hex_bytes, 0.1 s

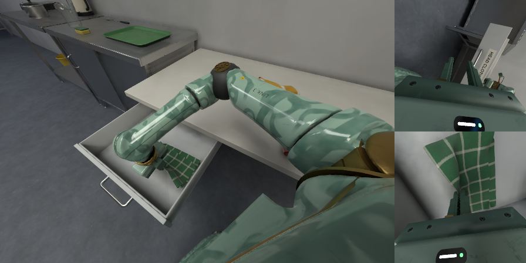R -138 480 226, 12 98 18, 53 -22 82, 3. L -410 492 -81, 11 54 83, 8 -84 54, 32. Base. Head -35 50. Camera 1194, 0 77 64, 100 0 0

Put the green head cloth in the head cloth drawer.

7FE7AB7FE85F7FB7FFFB5800800800800800800B61800800800800800
